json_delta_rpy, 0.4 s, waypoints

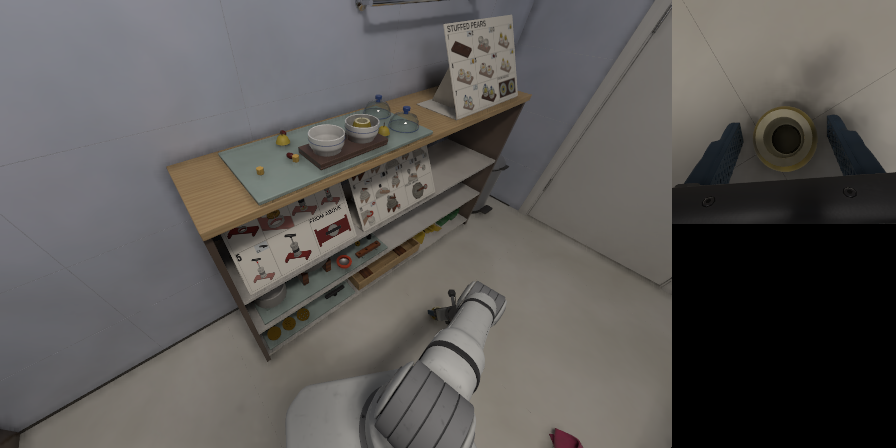R 509 -429 49, 54 1 -84, 0 -100 -1, 72. Camera 4 137 1194, 71 -11 -70, -16 -99 0

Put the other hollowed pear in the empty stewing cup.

{"arm": {"position": {"x": 0.0, "y": 0.0, "z": -0.2}, "grip": 0.60}}
